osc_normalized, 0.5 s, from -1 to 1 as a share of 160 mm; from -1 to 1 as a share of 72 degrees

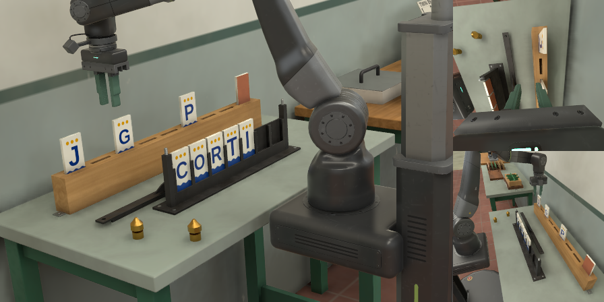R 576 172 243, 0 -1 -100, 100 0 0, 30. Base. Camera -732 1320 671, 61 -73 -32, -78 -62 -7

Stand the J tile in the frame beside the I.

[0.279, 0.519, -0.258, 0.000, 0.000, 0.000, 0.45, 0.000, 0.000, 0.000]
